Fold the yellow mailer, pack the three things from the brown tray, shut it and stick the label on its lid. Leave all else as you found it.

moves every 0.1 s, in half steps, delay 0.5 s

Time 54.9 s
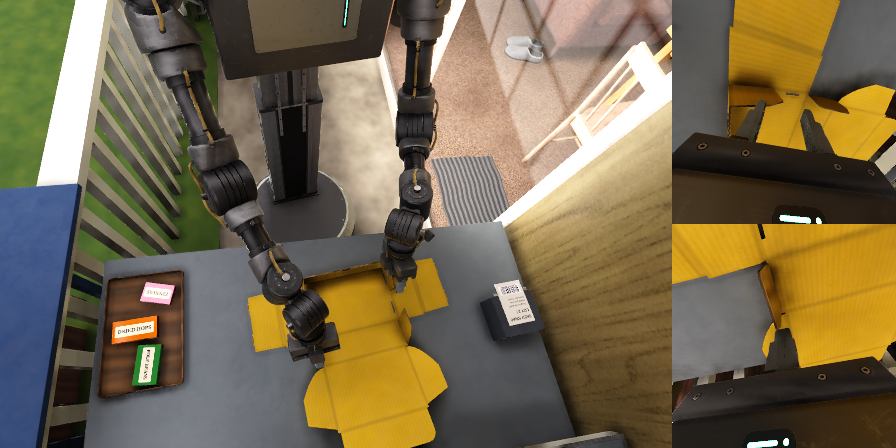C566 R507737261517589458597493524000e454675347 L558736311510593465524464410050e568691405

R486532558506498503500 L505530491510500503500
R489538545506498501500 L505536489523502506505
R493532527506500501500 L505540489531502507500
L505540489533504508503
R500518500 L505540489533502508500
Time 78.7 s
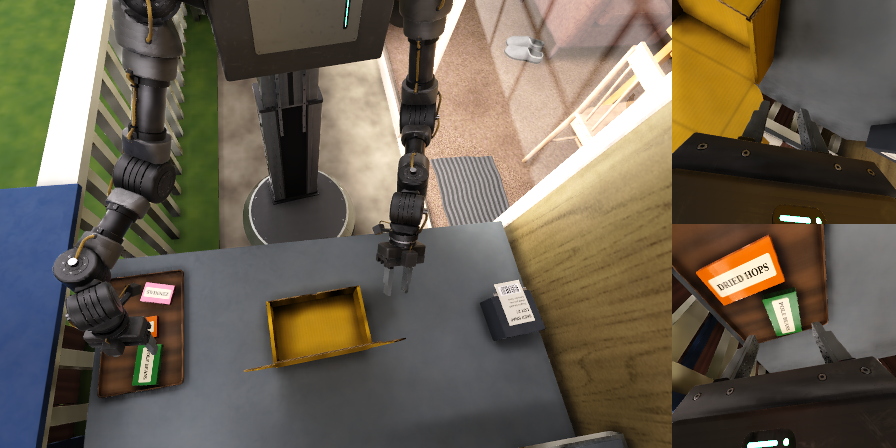C566 R399733267501595469600500505075e407682356 L555722301497565424594528520040e572695419

R499582474 L500500500
R500562480
R501538488
R499516494
hold
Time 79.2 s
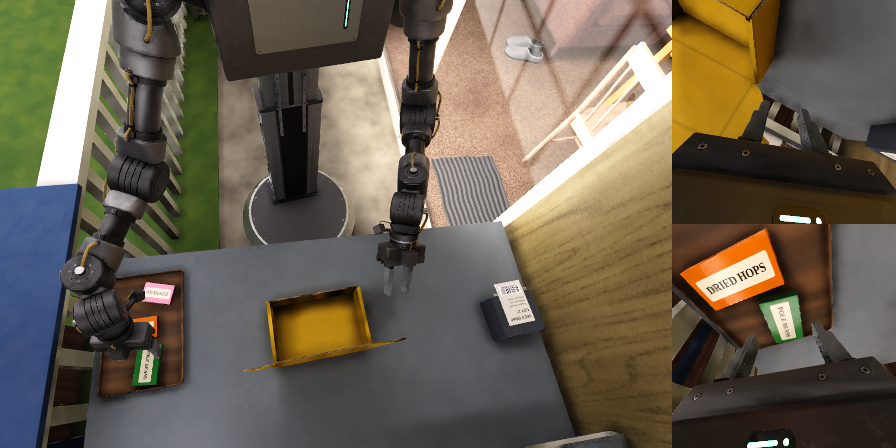C566 R399744264502595469600500505075e404680354 L555722301497565424594528520040e573695419

hold
R500500500500500500497
R500500500500500500496
hold
R500500500500500500497
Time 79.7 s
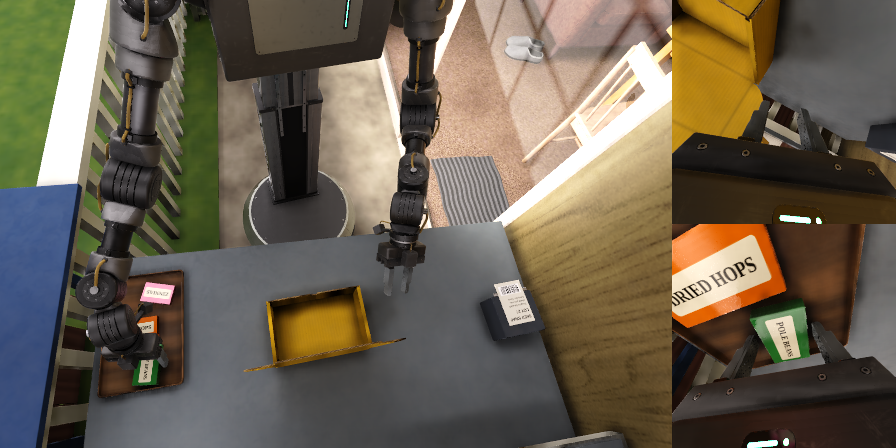C566 R399753261501595469600500505075e404676349 L555722301497565424594528520040e573695419

R500500500
R500500500500500500497
hold
R500500500500500500497
hold
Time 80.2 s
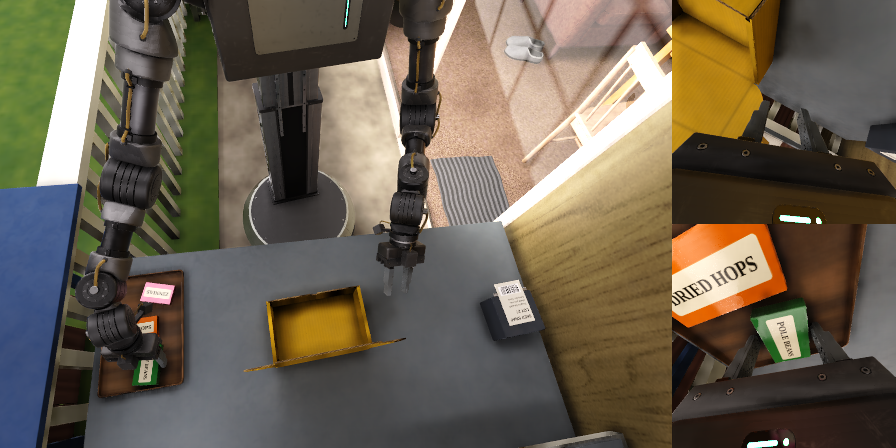C566 R399754261501595469600500505068e404676349 L555722301497565424594528520040e573695419

R500498500500500500497
hold
R500500500500500500497
hold
hold
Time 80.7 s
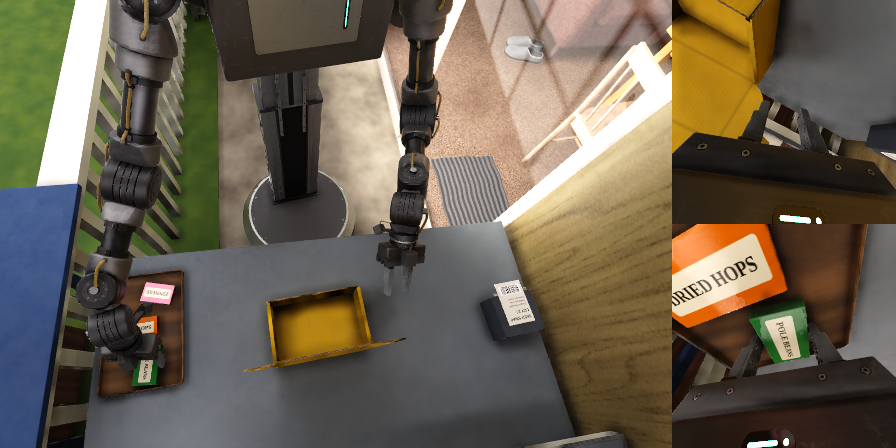C566 R399754261501595469600500505062e404676349 L555722301497565424594528520040e573695419

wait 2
R504450502
R512400503
R533378506500498500500
R560394514500496500500
R593424520500494500500
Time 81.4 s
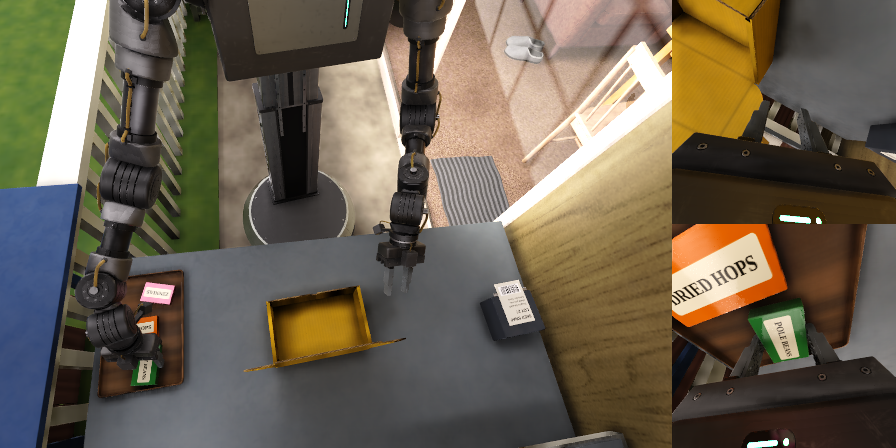C566 R399753261501595469600500505058e404676349 L555722301497565424594528520040e573695419

R613458524500494500500
R628484526502492500500
R630492528500492500500
R630496528500492500500
R630498528500492500500
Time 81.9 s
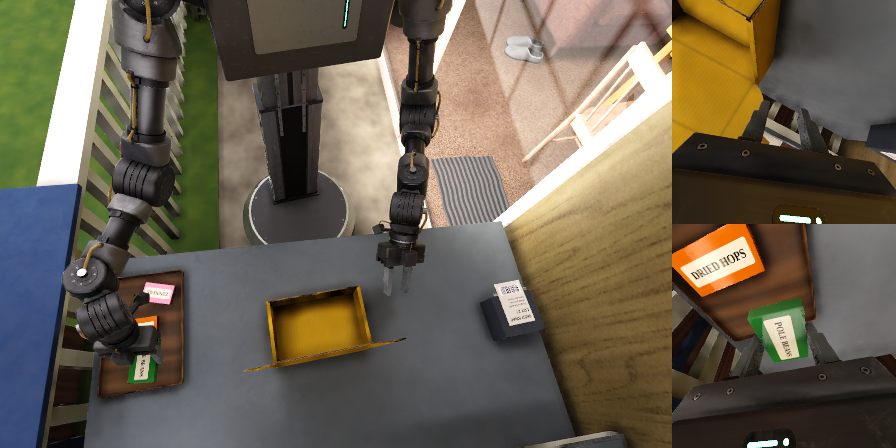C566 R410730263502595469600500507058e412682353 L555722301497565424594528520040e573695419

R630498526500492500500
R630498526500492498500
R630500526
R630502526500496500500
R627504524
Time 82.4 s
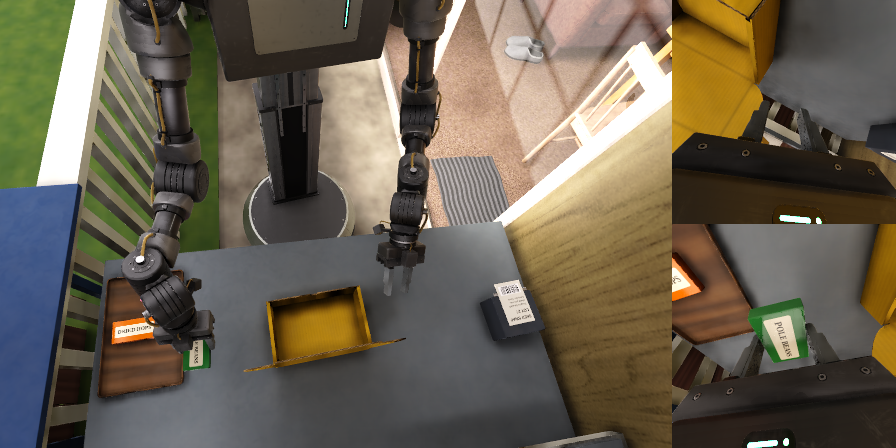C566 R442727270504595469599500513058e428687358 L555722301497565424594528520040e573695419

R629506522
R627506520
R629508522
R629508522
R625508522e561466471
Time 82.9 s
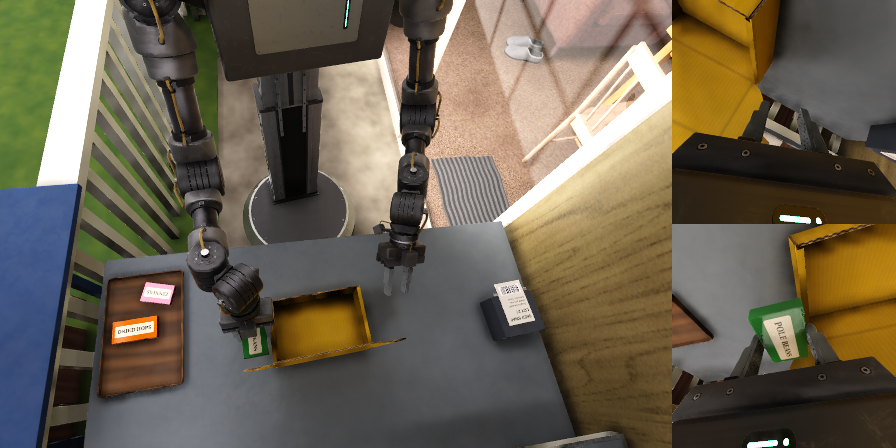C566 R475728277505595469598501518058e437687359 L555722301497565424594528520040e573695419

R623506521
R611506518
R576504514
R535500506
R510498501
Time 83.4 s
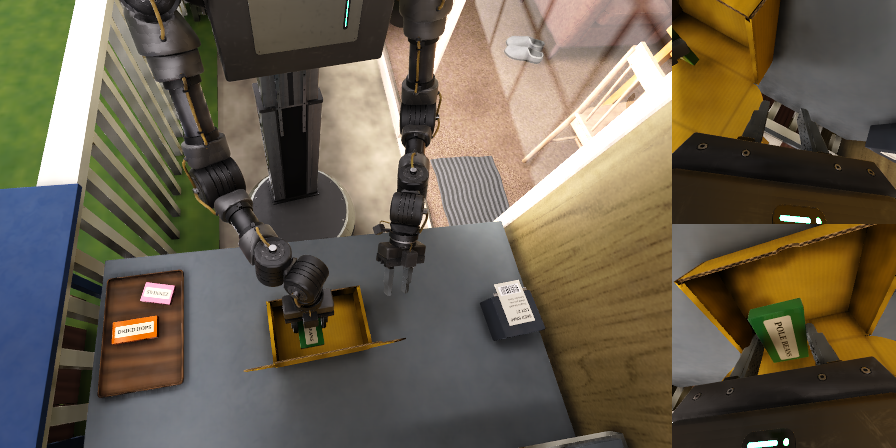C566 R507730282505595469598501518058e450680353 L555722301497565424594528520040e573695419

hold
hold
hold
R500500502
R500522502
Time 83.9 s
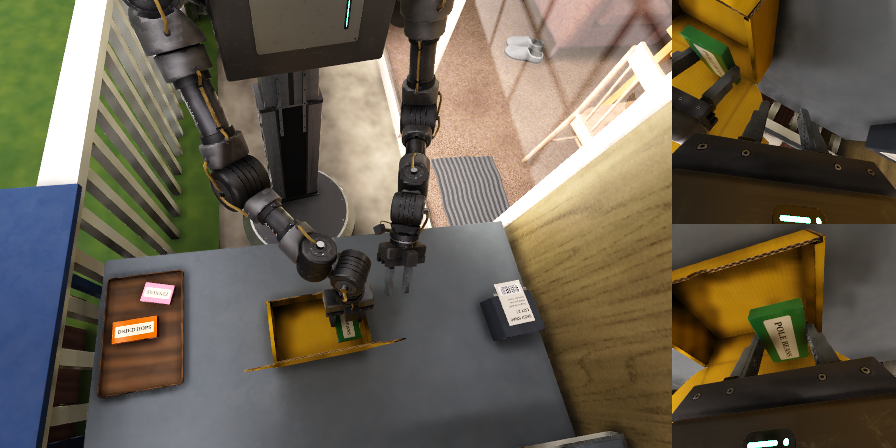C566 R524731285505595469598501518058e461674350 L555722301497565424594528520040e573695419

R498562500
R498590500
R500596500
R502578500500498498500 L500500500
R502550500
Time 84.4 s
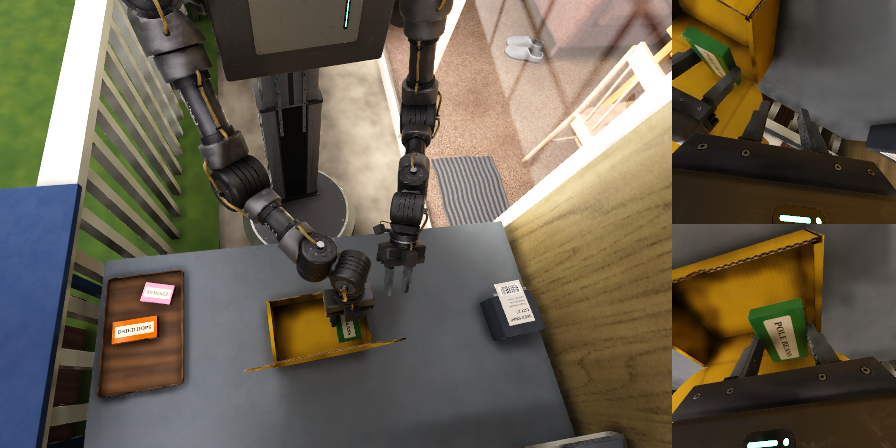C566 R524733285505595469598500518058e461674350 L555722301497565424594528520040e573695419

R500524500
hold
R498502500500502500505
hold
R500500500500500500500
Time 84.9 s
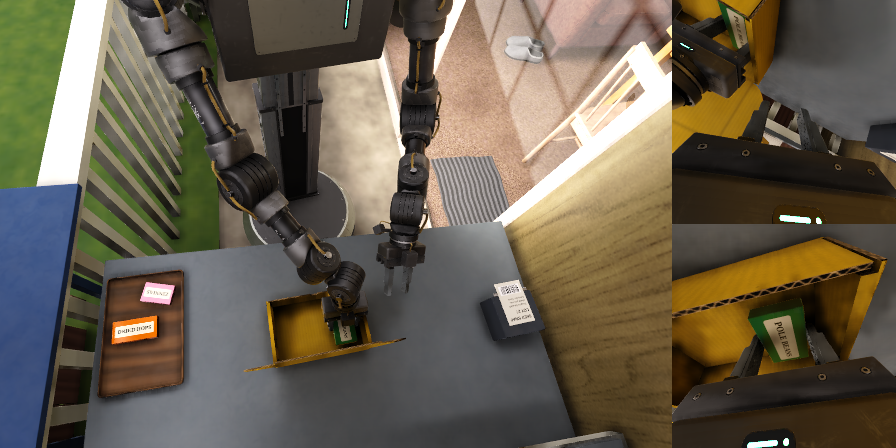C566 R524753285506595470598500519058e467670349 L555722301497565424594528520040e573695419

hold
hold
hold
R502446502e467514496
R500394502
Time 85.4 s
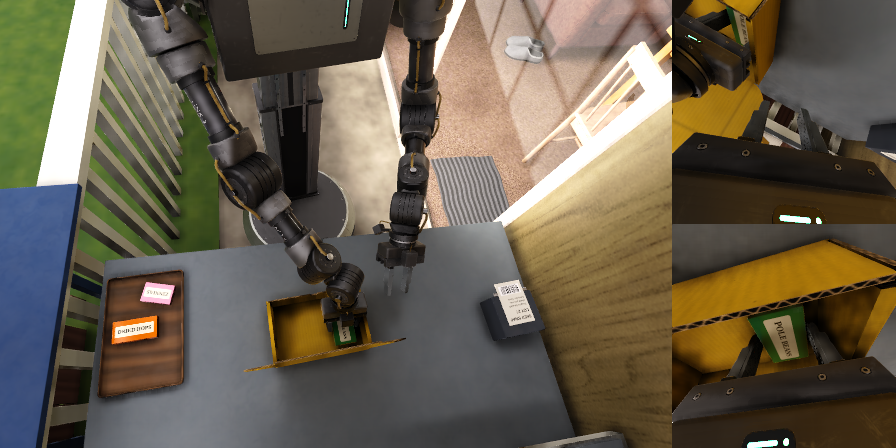C566 R524754285506595470598500518063e468670349 L555722301497565424594528520040e573695419

R484368498500504500500
R462382500500512500500
R421424497500528500500
R385472497500540502503
R361502495502548502500
R357506496500550500500
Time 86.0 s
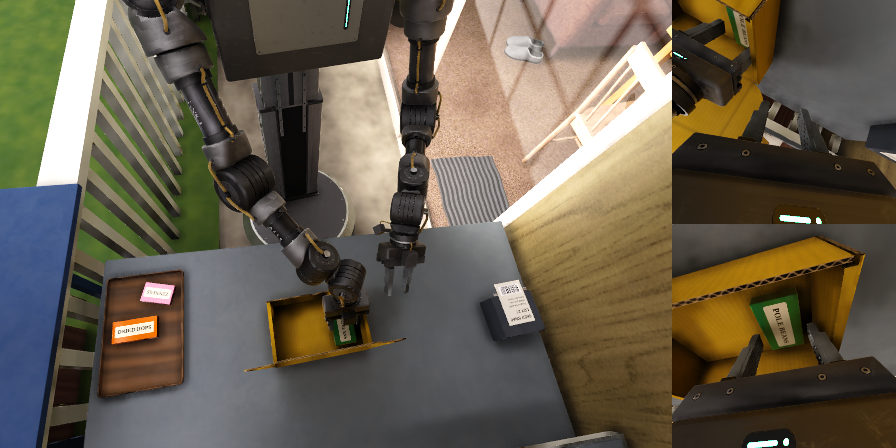C566 R524740285506595469598500518063e460674349 L555722301497565424594528520040e573695419

R357508498500550500500
R361508499500548502500
R359508499500550502500
R361506497500550502503
R359506497500550500500
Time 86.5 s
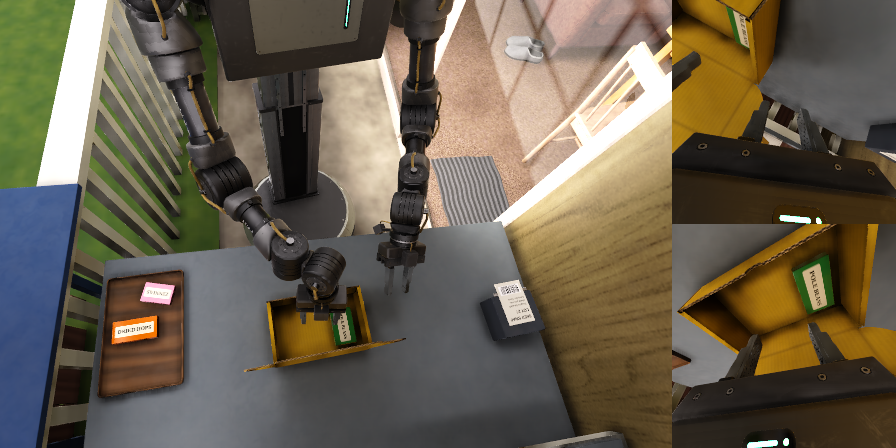C566 R500728284497595469599500489066e445684356 L555722301497565424594528520040e573695419

R359506497500548500504
R361508499500548502500
R363506499500548502500
R363506501500548502500
R361506501500550500500
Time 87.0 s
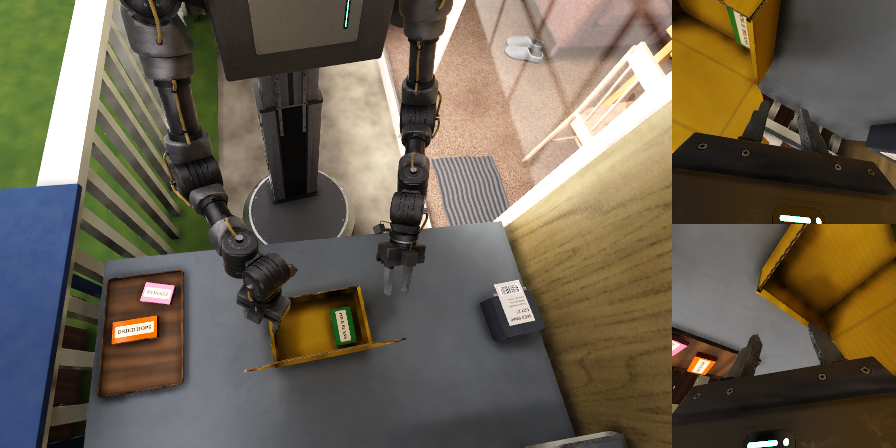C566 R464730283484595474586500448068e428689362 L555722301497565424594528520040e573695419

R361508501500550500500
R363508499500548500503
R369506498500546502500
R381504499500542502500
R422502501500528502500
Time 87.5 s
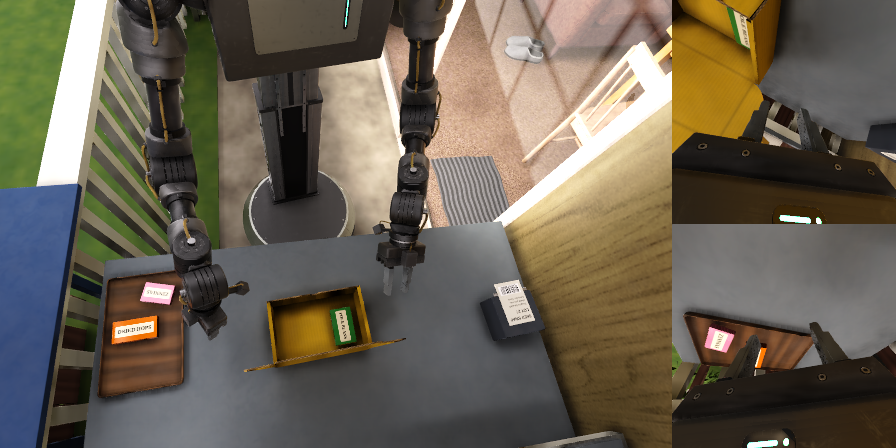C566 R429731283475595482557500418070e415689365 L555722301497565424594528520040e573695419

R464502502500514500500
R490500501
hold
hold
hold
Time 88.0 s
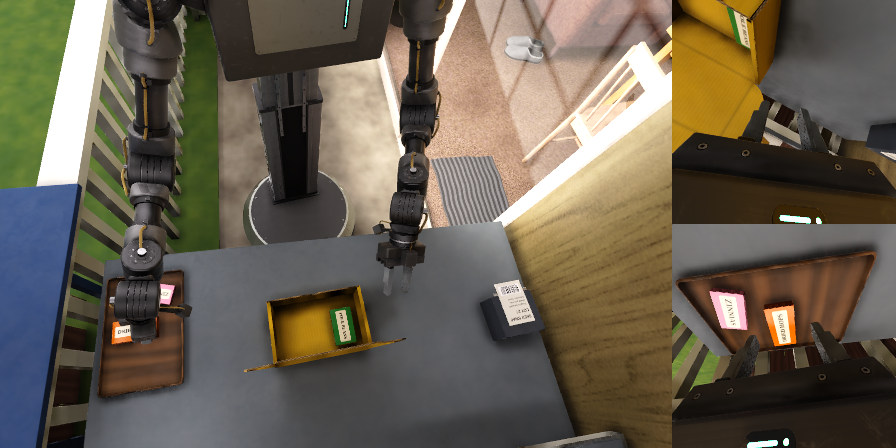C566 R396733283470595494520500402073e406686363 L555722301497565424594528520040e573695419

hold
R492534499
R482566498
R476586499e496498496
R475580497e493494493
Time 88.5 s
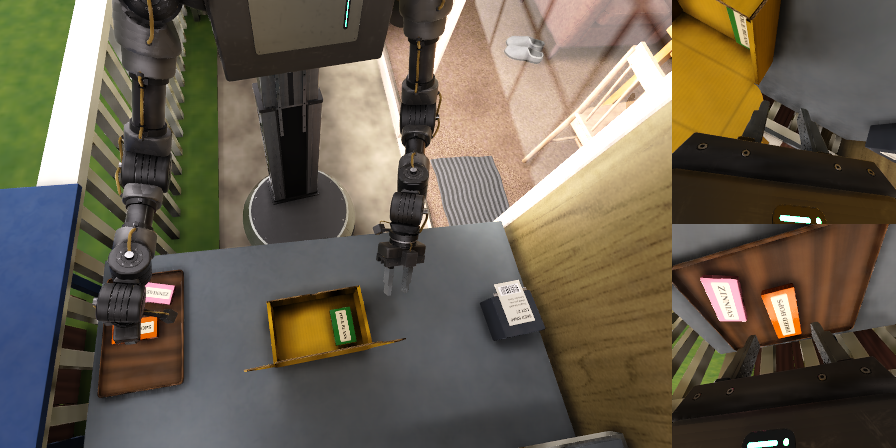C566 R394733283470595495517500401073e405686363 L555722301497565424594528520040e573695419

R480562498e497494492
R490540499
R496516500
hold
hold
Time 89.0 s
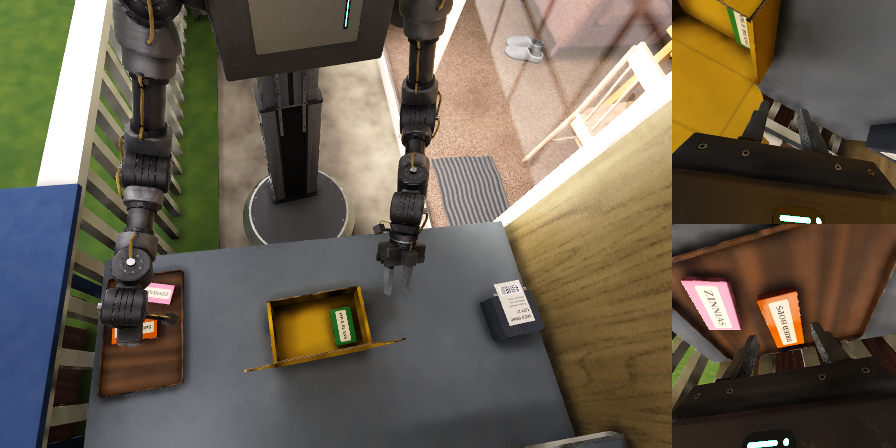C566 R390746282470595495517500401073e405685362 L555722301497565424594528520040e573695419

R500500500500500500497
R500500500500500500496
hold
hold
R500500500500500500497
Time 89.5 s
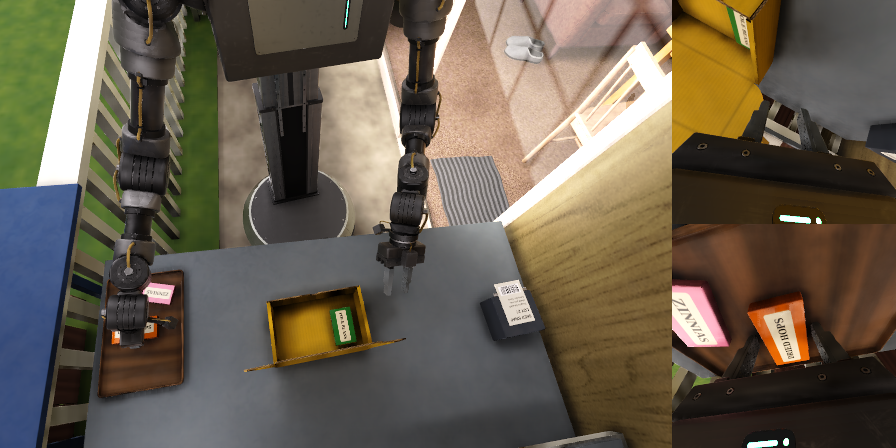C566 R388753282470595495517500401073e405685361 L555722301497565424594528520040e573695419

hold
R500500500500500500497
hold
R500500500500500500497
hold
